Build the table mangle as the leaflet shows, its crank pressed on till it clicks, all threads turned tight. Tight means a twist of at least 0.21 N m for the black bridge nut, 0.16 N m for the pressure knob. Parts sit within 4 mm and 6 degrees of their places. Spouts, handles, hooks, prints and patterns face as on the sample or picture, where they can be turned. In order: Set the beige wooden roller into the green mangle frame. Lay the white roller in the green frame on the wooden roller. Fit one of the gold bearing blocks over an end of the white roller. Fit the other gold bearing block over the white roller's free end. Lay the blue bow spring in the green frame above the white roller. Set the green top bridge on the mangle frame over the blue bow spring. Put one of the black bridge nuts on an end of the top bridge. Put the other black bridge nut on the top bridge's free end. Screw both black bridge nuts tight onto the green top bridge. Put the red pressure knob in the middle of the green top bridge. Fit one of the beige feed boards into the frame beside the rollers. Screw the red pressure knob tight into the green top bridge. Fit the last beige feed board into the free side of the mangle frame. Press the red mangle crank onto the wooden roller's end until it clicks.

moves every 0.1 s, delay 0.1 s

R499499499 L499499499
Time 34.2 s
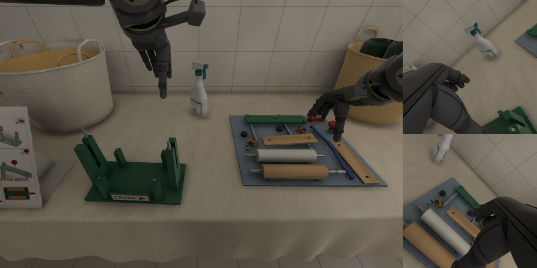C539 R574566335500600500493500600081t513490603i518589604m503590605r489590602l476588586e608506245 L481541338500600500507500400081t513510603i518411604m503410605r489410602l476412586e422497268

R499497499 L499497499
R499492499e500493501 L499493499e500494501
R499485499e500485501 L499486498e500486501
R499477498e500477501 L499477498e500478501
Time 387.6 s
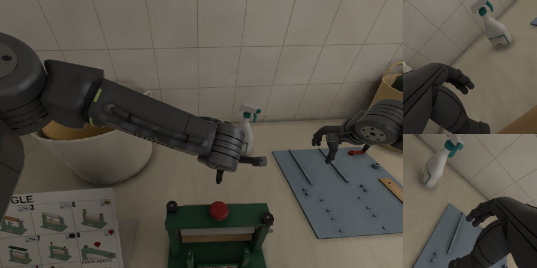C539 R592597344506600499507500600062t512502604i520576606m505576605r492534556l482533550e626552255 L511598327500600500503500400055t512495605i520427606m506427606r492466555l482467550e442524296

B495466517
B494457521
B493450524
B493446526
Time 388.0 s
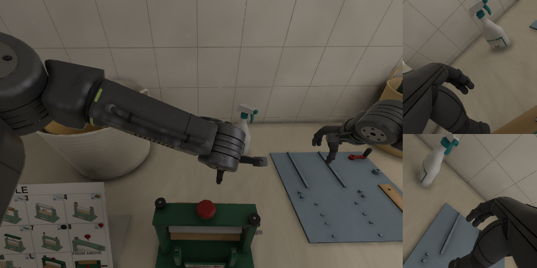C539 R592597344506600499507500600062t512502604i520576606m505576605r492534556l482533550e624552254 L511598327500600500503500400055t512495605i520427606m506427606r492466555l482467550e440524297

B493445527
B493447526
B493451524
B494458520
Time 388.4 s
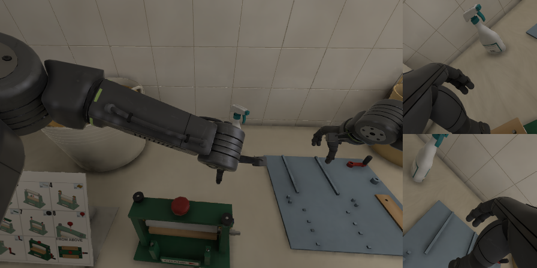C539 R591598344506600499507500600062t512502604i520576606m505576605r492534556l482533550e623552254 L511598327500600500503500400055t512495605i520427606m506427606r492466555l482467550e439524297

B496467516
B497478511
B498489505
B498493503
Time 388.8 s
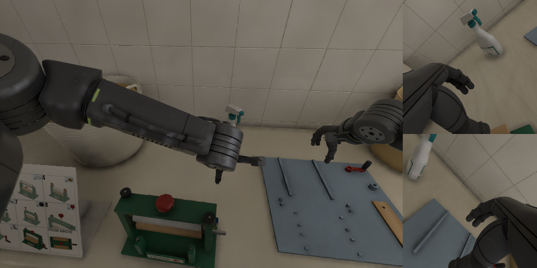C539 R591598344506600499507500600062t512502604i520576606m505576605r492534556l482533550e623552255 L510598327500600500503500400055t512495605i520427606m506427606r492466555l482467550e439524296

B496487506
B492475513
B488464518
B486454522
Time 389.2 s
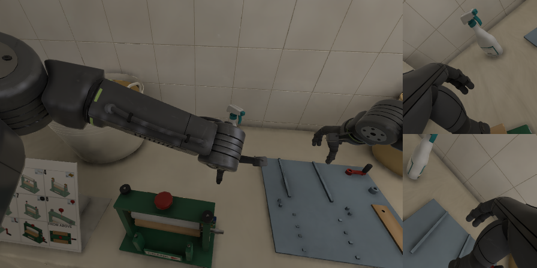C539 R593597344507600499507500600062t512502604i520576606m505576605r492534556l482533550e627552254 L512598326501600500503500400055t512495605i520427606m506427606r492466555l482467550e443524297

B484448524
B483445526
B483446526
B485449525
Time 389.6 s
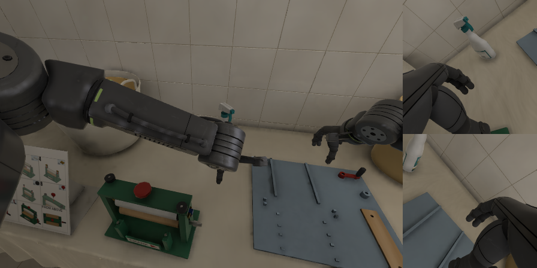C539 R592598344506600499507500600062t512502604i520576606m505576605r492534556l482533550e623552255 L511598327500600500503500400055t512495605i520427606m506427606r492466555l482467550e439524298

B486454522
B488461519
B491471514
B495483508
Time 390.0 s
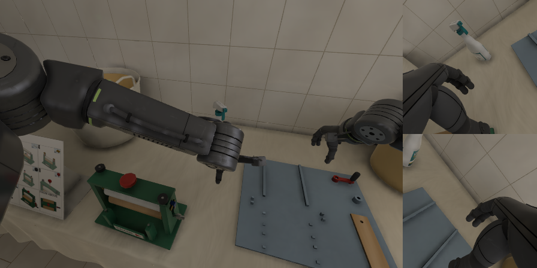C539 R591598344506600499507500600062t512502604i520576606m505576605r492534556l482533550e623552255 L510598327500600500503500400055t512495605i520427606m506427606r492466555l482467550e439524297

B497493504
B495492505
B490481510
B483468517
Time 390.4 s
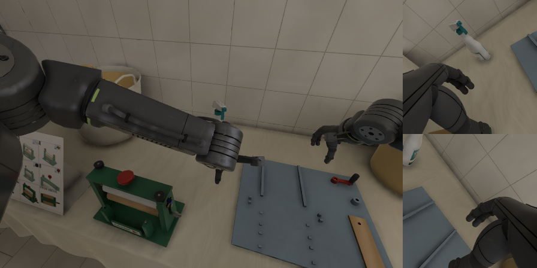C539 R592597344507600499507500600062t512502604i520576606m505576605r492534556l482533550e626552255 L511598327501600500503500400055t512495605i520427606m506427606r492466555l482467550e442524296

B478458522
B474451526
B472447528
B472446529
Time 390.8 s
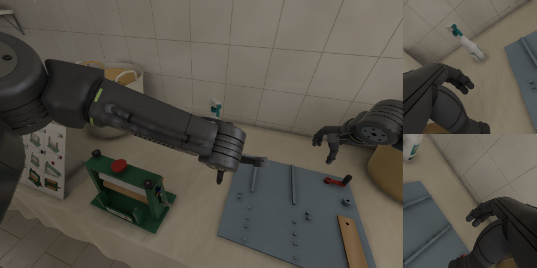C539 R592598344506600500507500600062t512502604i520576606m505576605r492534556l482533550e623552255 L511597326500600500503500400055t512495605i520427606m506427606r492466555l482467550e439524298

B474449527
B477456524
B482464520
B487475514
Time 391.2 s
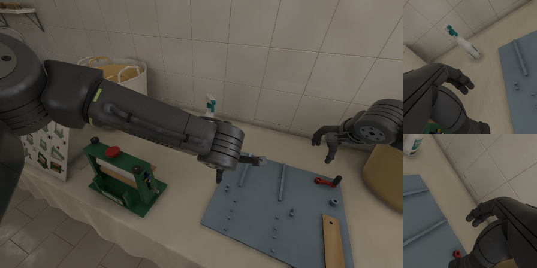C539 R591598344506600499507500600062t512502604i520576606m505576605r492534556l482533550e623552256 L510598327500600500503500400055t512495605i520427606m506427606r492466555l482467550e439524298

B493487507
hold
R496498499
hold
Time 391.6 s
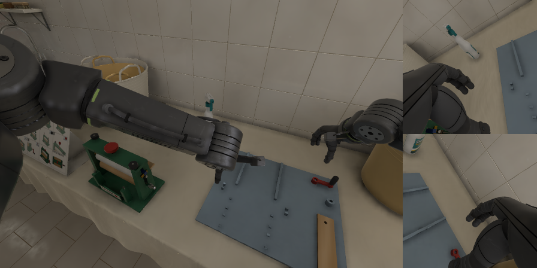C539 R591598345506600499507500600062t512502604i520576606m505576605r492534556l482533550e625552256 L510598327500600500503500400055t512495605i520427606m506427606r492466555l482467550e440524296

hold
hold
hold
hold
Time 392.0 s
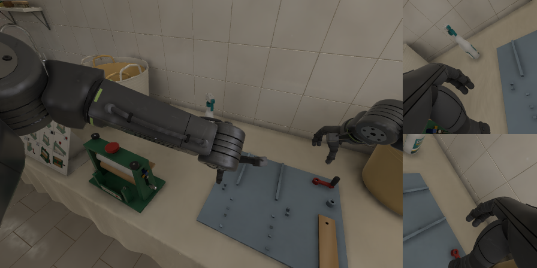C539 R592598344506600499507500600062t512502604i520576606m505576605r492534556l482533550e625552255 L511598327500600500503500400055t512495605i520427606m506427606r492466555l482467550e441524296

hold
R506509504500503498500t500504500i500498500m500497500
R516520510499506496500t500509500i500492500m500491500
R526532516498509494500t500502500i499500500m500498500
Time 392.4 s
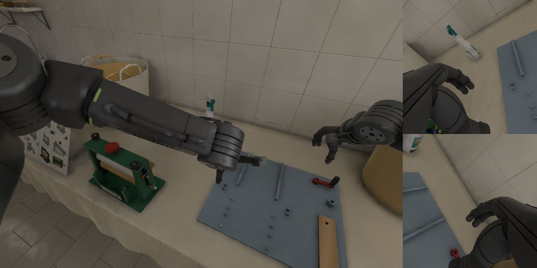C539 R593599345507600499509500600058t512504604i520575606m505575605r492534556l482533550e626552255 L511598327500600500503500400055t512495605i520427606m506427606r492466555l482467550e441524296

R531539521498511493500t500507500i499498500m500497500r500500499
R534543523498512491500t500501500i500499500m500498500r499500500
R535545524499513491500t500504500i500497500m500495500e488507531
R536545524499513490500t500504500i500496500m500495500e486512533
